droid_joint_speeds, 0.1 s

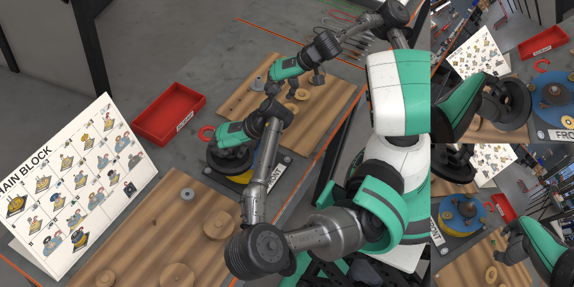R joints 115 52 -77 131 81 -85 52, 412 -77 1083, 5 -8 -100, 90 44 0, 23, tips 15 20 124, 16 73 126, 6 43 75, -10 40 66, -21 39 60. L joints 142 61 -104 134 84 -92 88, 416 180 1081, 1 -1 -100, -95 -32 -1, 33, tips 15 -22 124, 24 -70 125, 4 -70 125, -10 -43 56, -22 -41 51. Torso joints 217. Base. Camera 23 837 2048, 35 -53 -77, -83 -56 0

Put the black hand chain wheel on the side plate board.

[0.13, -0.96, -0.19, -0.34, -0.22, -0.27, 0.61, 0.76, 0.000, 0.000, 0.000, 0.000, 0.000, 0.000, 0.000, 0.000, 0.000, 0.000, 0.000, 0.000, 0.000, 0.000, 0.000, 0.10, 0.98, -0.12, 0.17, -0.22, -0.04, -0.80, 0.81, 0.000, 0.000, 0.000, 0.000, 0.000, 0.000, 0.000, 0.000, 0.000, 0.000, 0.000, 0.000, 0.000, 0.000, 0.000, 0.006, 0.000, 0.000, 0.00]
